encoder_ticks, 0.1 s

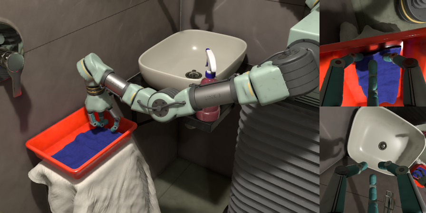R joints 123 19 -108 49 -111 134 70, 592 -199 1097, 0 0 -100, 0 100 0, 30, tips 0 -23 147, 20 12 147, -20 12 147. L joints 59 19 -10 49 78 -142 74, 617 358 725, -5 -4 -100, -92 -38 6, 40, tips 0 35 145, 30 -17 147, 13 7 121. Torso joints 236. Camera -185 1056 1482, 52 -66 -54, -79 -61 -1
3450,2259,819,2608,780,3568,2847,30,0,-23,147,20,12,147,-20,12,147,2722,2267,1934,2604,2930,427,2885,40,0,35,145,30,-17,147,13,7,121,236

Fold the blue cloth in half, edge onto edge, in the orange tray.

3450,2260,819,2608,781,3568,2847,30,0,-23,147,20,12,147,-20,12,147,2746,2258,1914,2534,2898,472,2843,37,0,31,142,30,-17,147,13,7,121,236
